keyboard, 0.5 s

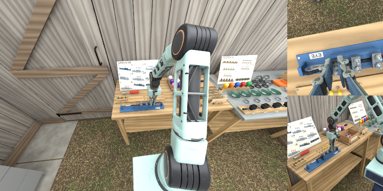R 76 643 520, 0 100 1, -98 0 -18, 12. Base. Camera 725, 0 73 69, 100 0 0

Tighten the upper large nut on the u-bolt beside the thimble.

> a7 w2 e56 x4
